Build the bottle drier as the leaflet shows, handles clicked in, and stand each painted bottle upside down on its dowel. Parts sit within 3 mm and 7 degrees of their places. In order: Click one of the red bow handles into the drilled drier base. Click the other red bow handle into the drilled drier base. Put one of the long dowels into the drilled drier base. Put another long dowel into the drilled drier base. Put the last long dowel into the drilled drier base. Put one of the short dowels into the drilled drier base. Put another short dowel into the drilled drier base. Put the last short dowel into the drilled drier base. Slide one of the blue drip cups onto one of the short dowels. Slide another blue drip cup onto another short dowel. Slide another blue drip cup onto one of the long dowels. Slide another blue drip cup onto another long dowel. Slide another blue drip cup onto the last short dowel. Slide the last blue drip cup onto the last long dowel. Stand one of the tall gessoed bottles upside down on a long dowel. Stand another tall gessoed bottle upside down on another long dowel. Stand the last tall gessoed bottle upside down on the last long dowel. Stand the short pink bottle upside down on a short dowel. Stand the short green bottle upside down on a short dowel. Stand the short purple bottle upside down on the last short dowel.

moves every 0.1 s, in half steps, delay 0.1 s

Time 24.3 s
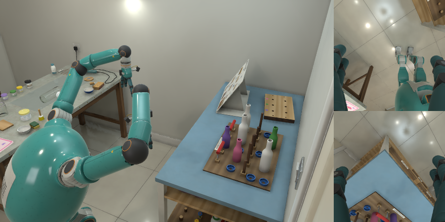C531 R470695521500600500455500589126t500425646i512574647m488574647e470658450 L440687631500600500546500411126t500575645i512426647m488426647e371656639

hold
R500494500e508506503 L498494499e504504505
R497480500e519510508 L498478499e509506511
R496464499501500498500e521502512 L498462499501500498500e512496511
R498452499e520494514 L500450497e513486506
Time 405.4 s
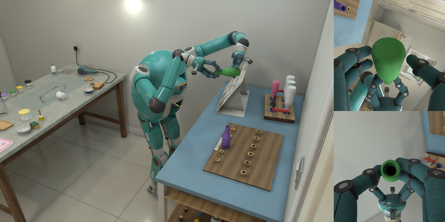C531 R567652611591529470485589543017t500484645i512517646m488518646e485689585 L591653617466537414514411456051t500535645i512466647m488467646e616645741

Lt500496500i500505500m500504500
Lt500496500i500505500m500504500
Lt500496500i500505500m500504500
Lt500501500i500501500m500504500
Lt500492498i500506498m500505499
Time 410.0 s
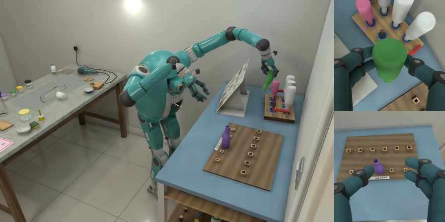C531 R546670577569565466456500410047t500468646i512532646m488532647e447675580 L666682672545586524550498414038t500528645i512473646m488473646e608633725

L567532558529482467500e505518477
L559534551527482465500e514534477
L548536540527484465500e513540474
L530532526522486471500
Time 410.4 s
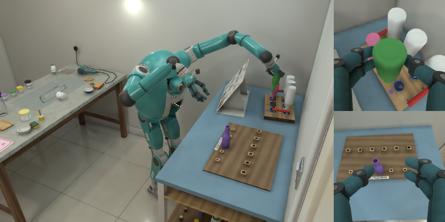C531 R546670577569564466456500410047t500468646i512532646m488532647e447675580 L680689684558566548562502422038t500528645i512473646m488473646e610638721

L514522511516490477500
L504510504509496484500
L500508503504498493500
hold
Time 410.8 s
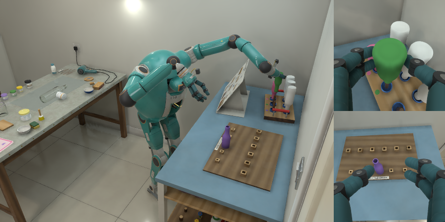C531 R546670577569564466456500410047t500468646i512532646m488532647e447675580 L684693687564551558567500426038t500528645i512473646m488473646e611644716

L500502500501500499500
hold
L500500500500500500500
L500498500
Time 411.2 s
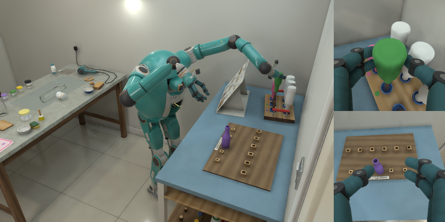C531 R546670577569564466456500410047t500468646i512532646m488532647e447675580 L684694687564550558567500426038t500528645i512473646m488473646e611644715

L500506500499500501500
L500522500499500504500
L500534500499500504500
L499538499e511524503
